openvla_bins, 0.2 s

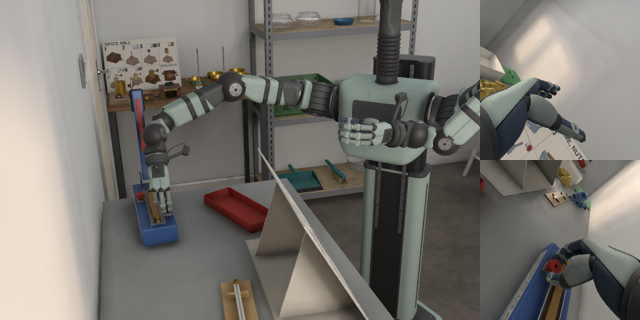R -203 129 1508, 6 92 38, 13 37 -92, 23, tips 15 20 104, 20 56 105, 5 55 105, -8 35 47. L 238 -82 1251, -97 -19 12, 18 -28 94, 81, tips 13 10 103, 18 -89 104, 3 -89 105, -11 -90 102. Base. Camera 755, -4 -93 -37

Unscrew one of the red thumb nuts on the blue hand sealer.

128 127 128 130 187 152 92 127 125 128 128 131 128 128 131 128 128 128 129 128 128 128 128 128 128 255 128 128 128 128 128 128 128 128 128 128 128 128 128 128 128
